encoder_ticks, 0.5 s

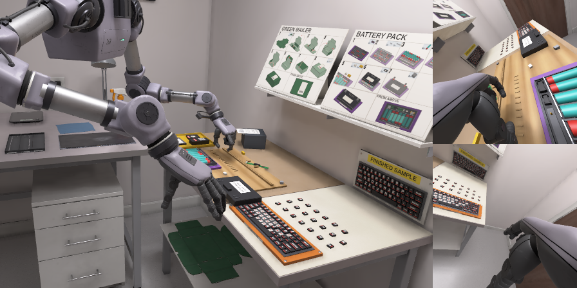R joints -31 73 116 35 -39 43, 419 -479 215, 0 0 -100, 100 0 0, 96, tips 15 -12 123, 26 105 124, 5 106 125, -16 106 122, -40 102 103. L joints -6 28 97 51 -57 -41, 432 360 58, 5 -1 -100, -80 60 -5, 32, tips 15 -14 112, 24 -79 113, 5 -44 74, -11 -40 66, -27 -38 60. Torso joints 636. Base. Camera 517 -1169 593, -7 95 -32, 99 10 6
1698,2878,3370,2450,1608,2532,96,15,-12,123,26,105,124,5,106,125,-16,106,122,-40,102,103,1974,2363,3153,2632,1398,1580,32,15,-14,112,24,-79,113,5,-44,74,-11,-40,66,-27,-38,60,636,0,0,2048

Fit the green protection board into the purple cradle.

1699,2878,3370,2453,1609,2531,96,15,-12,123,26,105,124,5,106,125,-16,106,122,-40,102,103,2203,2199,2916,2379,1423,1734,22,16,-21,109,23,-71,109,5,-44,74,-12,-40,66,-27,-38,59,636,0,0,2048
